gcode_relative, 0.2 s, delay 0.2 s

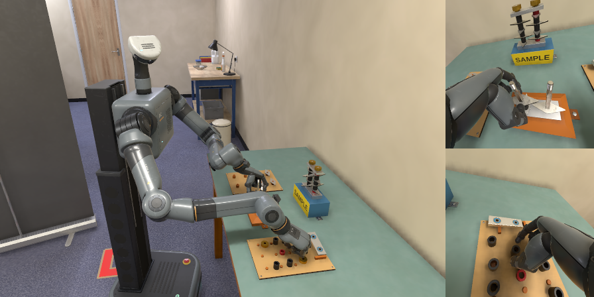R 663 -346 27, 3 33 -94, 95 -31 -8, 17, tips 17 23 123, 26 70 125, 6 44 75, -13 40 67. L 532 -88 78, 15 -31 -94, -74 -66 10, 11, tips 17 -27 108, 25 -64 110, 6 -45 64, -14 -43 57. Base. Camera 478 -1142 754, -8 91 -40, 100 9 0

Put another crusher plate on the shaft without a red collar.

T2 G91 G1 X0.4 Y-0.3 Z-3.3 A0.0 B0.0 C0.0 S0.0
